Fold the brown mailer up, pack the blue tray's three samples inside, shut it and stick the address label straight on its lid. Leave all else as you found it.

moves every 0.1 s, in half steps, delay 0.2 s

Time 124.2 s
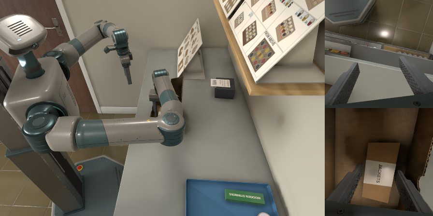C544 R492708453501600500401501514070e499638368 L439679505500600500470500595085e395628575

hold
R498446496
R496398495
R490368481
R475380461
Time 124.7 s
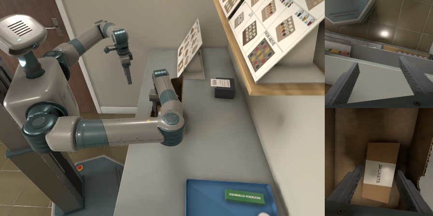C544 R492704453500600500401500514070e500634368 L440679505500600500470500595085e395628575

R458412427
R446442399e496462413
R437468377
R432484366
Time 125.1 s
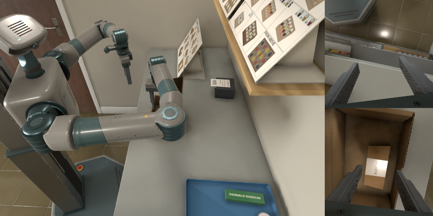C544 R487685445501600500401501514070e500624359 L439679505500600500470500595085e396629575

R432492361
R437496357499500503497
R449498359499504503500
R467500362499508503500e455506363
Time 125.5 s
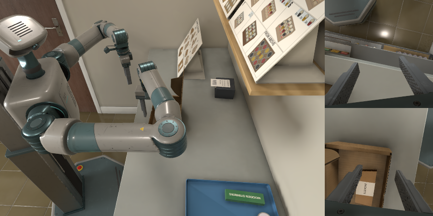C544 R477682423501600501401501514069e497622338 L439679505500600500470500595085e395629575

R505504374499520503500e447508366
R547504386499530503500e442508375
R585504399499542503500
R610504405498548501500
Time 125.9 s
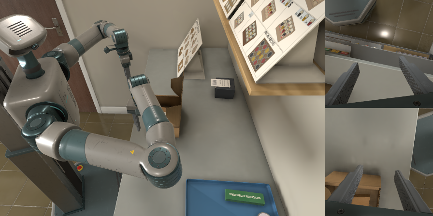C544 R476682398501600501403501524067e490623314 L439679504500600500470500595085e395629575

R619504408498552501500
R622504409497554499497
R625502410497554499500
R625502410499554498500e475504467
